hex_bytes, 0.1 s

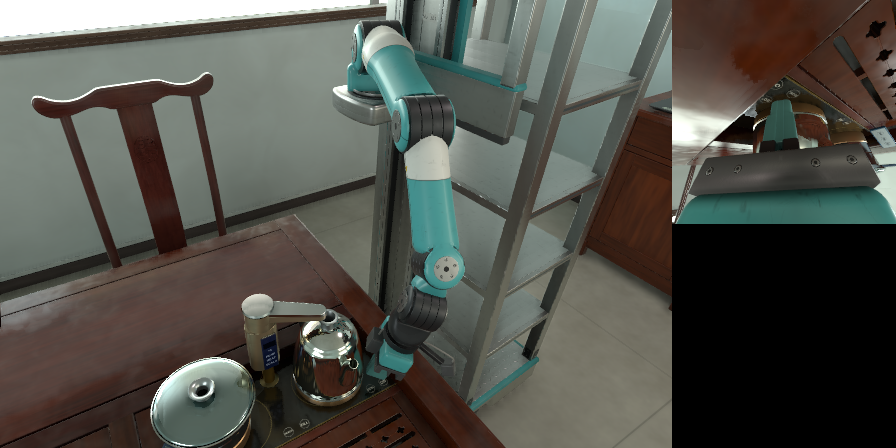R 84 706 526, -33 94 4, -14 0 -99, 0. Camera 714, 0 57 82, 100 -1 0

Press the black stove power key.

8057FD83E800800800FFC
